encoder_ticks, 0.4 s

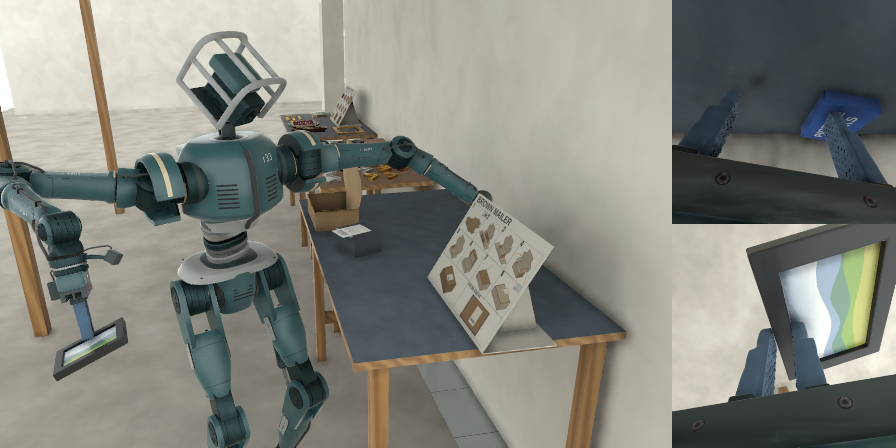R joints 54 110 -58 120 95 -66 -62, 340 -482 1010, 30 1 -95, 93 -24 29, 16. L joints 94 78 -139 50 117 -27 8, 394 776 847, 36 36 -86, -67 75 3, 74. Torso joints 411. Base. Camera 1397 -623 1567, -77 54 -34, 58 81 -2
2663,3296,1389,3410,3130,1303,1339,16,3115,2938,463,2621,3375,1741,2142,74,411,0,0,2048

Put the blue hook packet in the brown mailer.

2665,3297,1391,3411,3132,1301,1340,0,3154,2952,453,2643,3326,1728,2175,74,410,0,0,2048
